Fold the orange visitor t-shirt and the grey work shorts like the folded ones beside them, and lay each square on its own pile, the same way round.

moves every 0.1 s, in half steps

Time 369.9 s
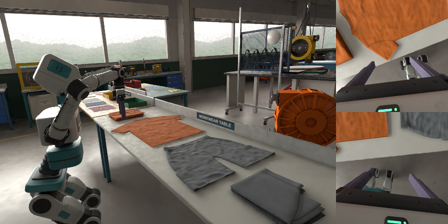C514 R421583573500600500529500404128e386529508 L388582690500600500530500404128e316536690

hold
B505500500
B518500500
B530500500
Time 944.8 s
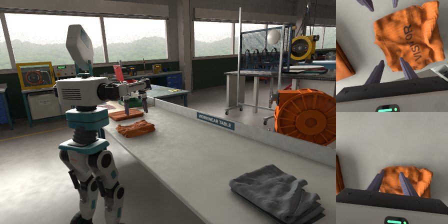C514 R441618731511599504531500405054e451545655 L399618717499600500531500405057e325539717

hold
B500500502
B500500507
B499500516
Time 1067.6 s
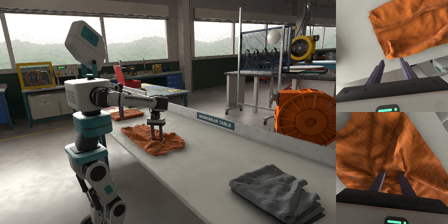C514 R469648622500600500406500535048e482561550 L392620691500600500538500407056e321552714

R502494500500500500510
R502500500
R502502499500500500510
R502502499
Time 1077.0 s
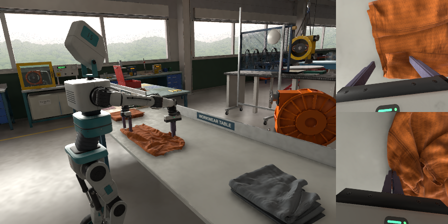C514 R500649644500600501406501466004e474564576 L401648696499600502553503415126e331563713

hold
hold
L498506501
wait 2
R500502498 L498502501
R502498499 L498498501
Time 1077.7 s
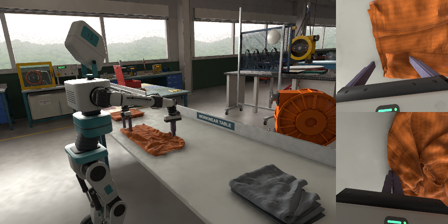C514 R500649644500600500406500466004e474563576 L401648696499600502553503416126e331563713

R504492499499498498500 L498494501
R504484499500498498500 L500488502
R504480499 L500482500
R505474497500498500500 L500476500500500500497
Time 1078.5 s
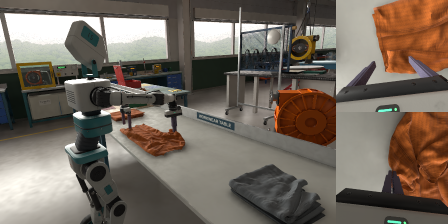C514 R503638643502600501407502463004e477558573 L400639696498600503553504416122e330560713

R506454491500496498500 L500472500
R507450487502496499500 L500474498500506500490
R508446485502494500500 L501478494500516500500
R508442483500494498500 L504480493498522501492
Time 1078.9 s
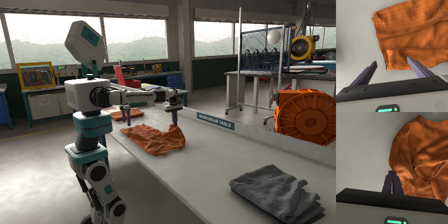C514 R505626640504600502409504460004e479553568 L400633695498600503547504412104e329558714

R507442479499494498500 L504482491498524501500
R505444477500494498500 L505484487498524500491
R504446476500494498500 L506486485498524500500
R503452480500494498500 L506488483498526500492
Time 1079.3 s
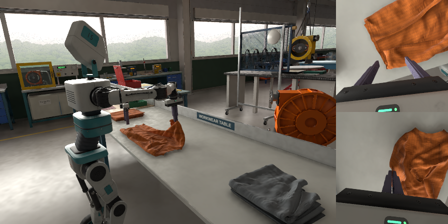C514 R506614635506600503411506456004e481547561 L402630693499600502530502404087e331557714

R500460484500492500500 L506492485498526500500
R496468483500492500500 L505494487498526500490e510492500
R492472482500490500500 L505494487500528500500
R490476481498490500500 L506496485500530502490
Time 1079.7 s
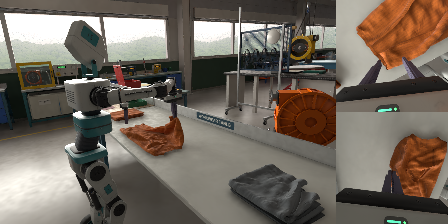C514 R505607631506600504414507450004e482543557 L403628690499600501509501400068e332556714

R486478480498490500500 L506498485500530502500
R482484481498488500500 L505498487500530500490
R477492482500488500500 L505498487500528500500
R472500481500486498500 L506500485500528500491
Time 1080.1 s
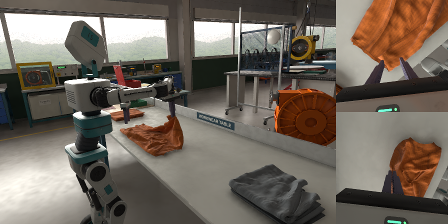C514 R500604627507600504418507443004e483542552 L404628686499600501486501401049e335556714

R466508478501482496500 L506502485500530500500
R463518475501482494500 L506502485500530500490
R459526474501482494500 L506502485498530500500
R455530471499480496500 L506502485498528500491
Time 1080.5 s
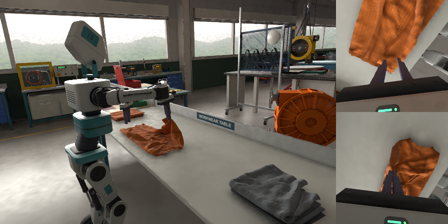C514 R492608622511599506428512432004e484543543 L405628683499600501464500407030e337557714

R457530473499480496500 L505502487500528500500
R459530474499482494500 L505502489500528500496
R461532474498482491500 L504504491500526502500
R462536477496480491500 L504504491500526502495e513496499
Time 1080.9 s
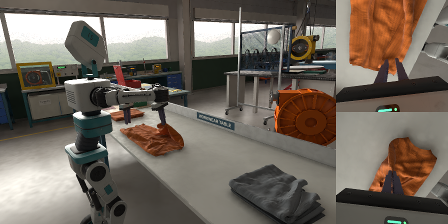C514 R483615616516599507439515422004e484546537 L406629681498600501445500416020e340557713

R464538479496480491500 L504504491500526500500e508494500
R464538479496482491500 L506504491500526500496
R464540479496482491500 L504504491500526500500
R467540482496482491500e500510500 L503504495500522500500
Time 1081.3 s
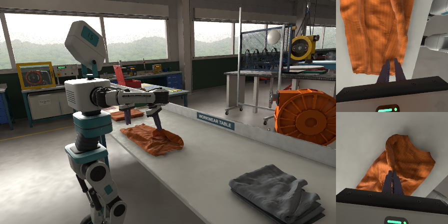C514 R475624611522597506452517414004e483549536 L407630679499600501430500429016e342556713

R471540483496484491500e499512504 L501504494500520500500
R475538486498486491500e499516506 L503504495500518500500
R477538486497490493500e500514508 L503504497500514500500
R480534487497492493500 L502502499500512500497
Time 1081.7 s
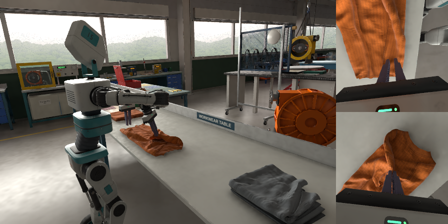C514 R469632608528596507462517409004e483552537 L408631678499600501422500438016e343557713

R483528492497492493500 L502500499500512500497
R485526492499492496500 L500500498500510500500
R487524493499492498500 L500502498500508500500
R491520494499494498500 L500502498500506500500
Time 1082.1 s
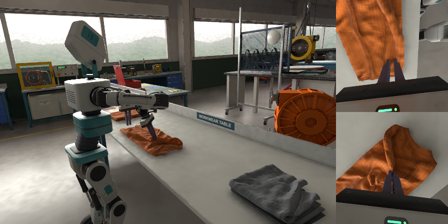C514 R467638606530595507467518407004e483555539 L408631677499600501417500444013e343557713

R493516496499496498500 L500502498500504500500
R495512497 L500502500500504500500
R497508497500498498500
R498504500 L500500500
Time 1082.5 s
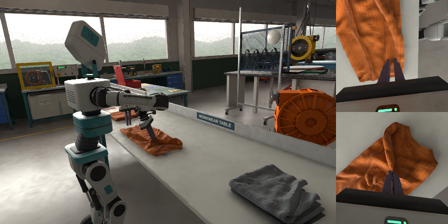C514 R465640606532595508469518407004e483556539 L408631677499600501416500446013e344557713

hold
hold
R499504498500498502500
R496510493499496504500
R494516488499496504500
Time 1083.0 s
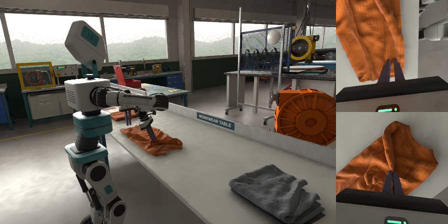C514 R465641605530595508470517406004e483557538 L408631677499600501416500446013e344557713

R494518488501496504500
R494516488501496504500
R494512490499498504510
R496506491
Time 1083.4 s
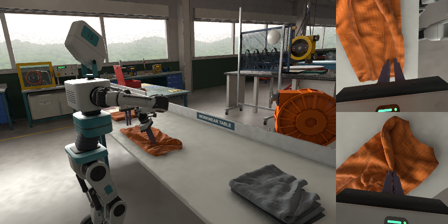C514 R464645603527596509472517405004e483558535 L408631677499600501416500446013e344557713

R498504491500498502522
R496502489
R496502489500500500518
R497500487
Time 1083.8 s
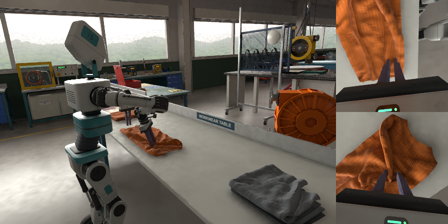C514 R463645601527596509473516405038e482558533 L408631677499600501416500446013e344557713

R495498485
R495492485
R496486489
R499474496
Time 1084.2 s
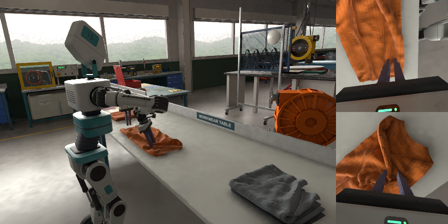C514 R462643598527596509472516405038e482557530 L408631677499600501416500446013e344557713

R500464500500500500497
R500466508499496504500
R500472516496494509492
R504466528493490513500
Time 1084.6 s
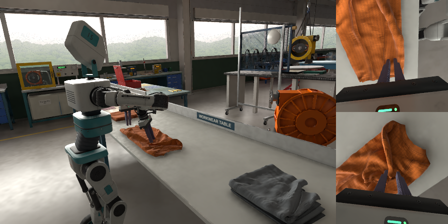C514 R462636599523597508474514404030e482554530 L408631677499600501416500446013e344557713

R502458533492486517493
R502456537493484519500
R502456537493486519497
R501462531494488515500
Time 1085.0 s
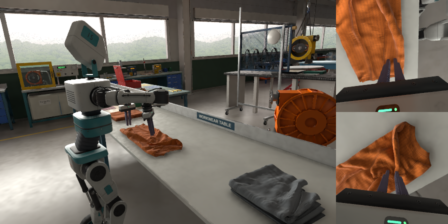C514 R463627607510599504483506402020e483548535 L408631677499600502416500446013e344557713

R501474521495492511500
R502486511499496506500
hold
R500500500500500500500
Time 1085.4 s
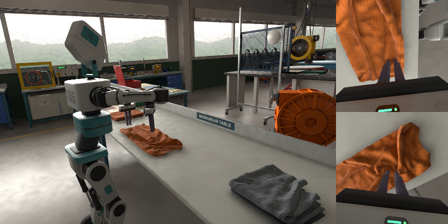C514 R463623610504600503487503401020e484547537 L408631677499600501416500446013e344557713

hold
hold
R506502499498498500500 L500500498
R512502501498494500500 L503500497498502501500
R522502503498488500500 L506500493
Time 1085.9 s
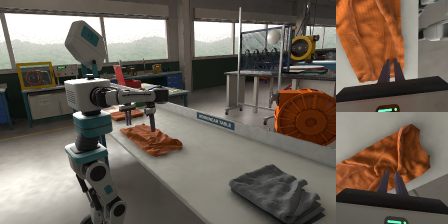C514 R465623610504600502491502400020e484547538 L409631677498600500416499446013e344557713

R530502505496484499500 L508500492498500501500
R538502505494480499500 L509500490497500503500
R546504507494476501497e501492513 L509502488497500505500
R548508507492472500500 L509502486497500505500
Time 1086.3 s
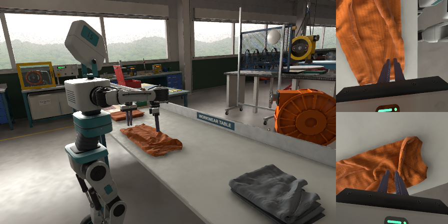C514 R474624611504600498507497400020e484546539 L411631674495600498416495446013e348557712

R545510509492470498500 L509502486497500503500
R541512508492470498500 L509502490497500503500
R538512505494470499500 L511502490495500505500
R534516504494470499500 L508504492495500505500
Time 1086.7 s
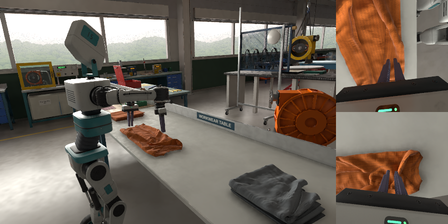C514 R482627613505600493530492405017e484546543 L413632672492600495416490447013e352558711

R530518505492470498500 L506504491497500505500
R524518504492470498500 L505504495497500503500
R520520503492470498497 L505506495497500503500
R514524503492470498500 L503506497495500505500
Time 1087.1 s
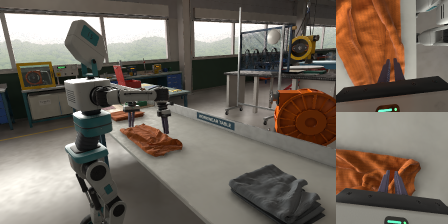C514 R487631614508599489550486415017e483548547 L414633670488599493416486447013e355559710

R508526502492472498500 L500510498
R504532501496482499500 L500522498497500503500
R500538500 L500534498
R500542500500498500500 L500540500
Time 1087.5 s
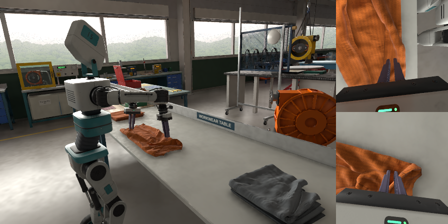C514 R488639614510599487560484421014e483551550 L414638670486599491417483447013e356561709

R500540500 L500540500
R500528500 L500530500
R500518500 L502518500
R500508500 L500508500
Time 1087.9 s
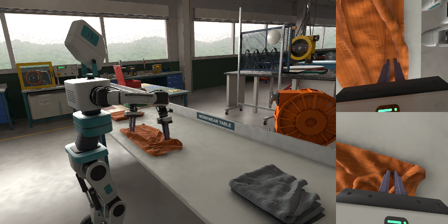C514 R488645614510599487560483422014e483554551 L414644670486599491417483447013e356564708

hold
L500500502
hold
L500500500
hold
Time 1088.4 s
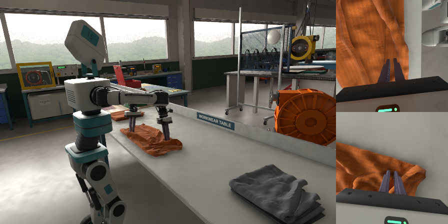C514 R488645614510599487560483422014e483554551 L414644670486599491417483447013e356565708

L500504500
R500502500 L500506500502500499500
R500502500501500502500 L498508500
R500502500 L498508500
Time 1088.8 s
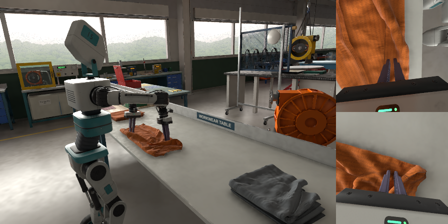C514 R488645614509599488560485421014e483554551 L414646670487599492417485447013e356565708

R502502500500500500500 L500508500
R500504500 L500508500
L498508500
R500502498 L498508500
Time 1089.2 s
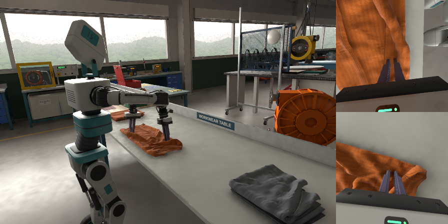C514 R488645614509599487560484422014e483555551 L414647670487599492417485447013e356566708

L498508500
R500504500 L498508500
R500504500 L498510500
R500502500500500500505 L496510499500500502505
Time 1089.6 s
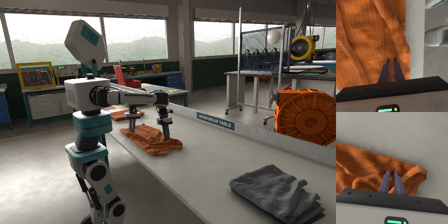C514 R488646614509599487560484422014e483555551 L414648670487599492416485447013e356566708

R502502499502500500500 L495508497500500500500
R503504495503500503512 L495508497500500498510
R505502495 L495508497
R505500495501500502507 L494508499502500499506
